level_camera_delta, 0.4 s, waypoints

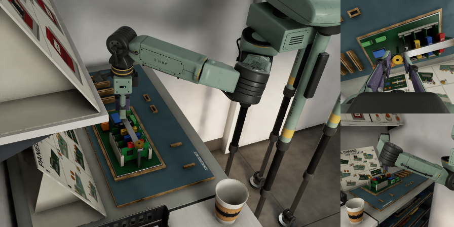R -90 796 951, 0 100 0, 12 0 -99, 31. Base. Camera 932, 5 64 76, 100 -8 0

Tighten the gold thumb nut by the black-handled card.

R500501500500388500500 B500500500
